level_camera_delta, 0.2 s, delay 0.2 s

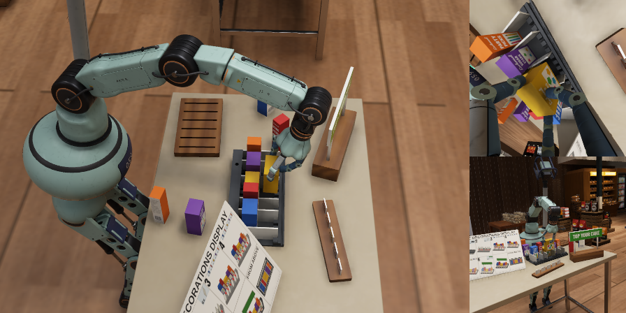R 99 1237 1036, -30 95 2, 37 14 -92, 50, tips 0 -47 146, 4 2 145, -40 24 146. Base. Camera 1389, -2 75 66, 100 2 0

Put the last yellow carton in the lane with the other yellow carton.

R499507499501496500485t500509499i494497497m511490498 B500500500
